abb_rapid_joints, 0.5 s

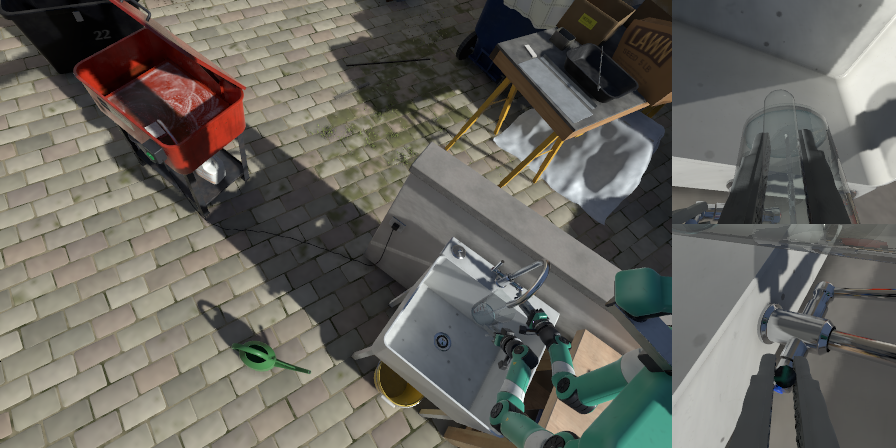R joints 67 -27 85 80 -34 -12, 215 -363 385, 76 -38 -52, 47 -22 85, 13. L joints -72 9 71 -19 -53 38, 191 -178 375, 39 -35 -85, 67 74 0, 22. Torso joints 504. Base. Camera 438 618 1730, 29 -34 -90, -55 -83 13
T_ROB_R: MoveAbsJ [67.1,-26.7,85.0,79.7,-34.2,-12.1], vmax, fine, tool0;
T_ROB_R: g_MoveTo 13.0;
T_ROB_L: MoveAbsJ [-71.8,9.1,70.7,-19.3,-52.9,37.6], vmax, fine, tool0;
T_ROB_L: g_MoveTo 21.8;
Set_torso [503.8];
Set_base [0.0,0.0,0.0];

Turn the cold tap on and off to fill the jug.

T_ROB_R: MoveAbsJ [66.8,-26.7,85.0,79.8,-33.9,-12.2], vmax, fine, tool0;
T_ROB_R: g_MoveTo 8.5;
T_ROB_L: MoveAbsJ [-71.8,8.9,71.0,-19.5,-52.9,37.7], vmax, fine, tool0;
T_ROB_L: g_MoveTo 0.4;
Set_base [0.0,-0.1,0.0];
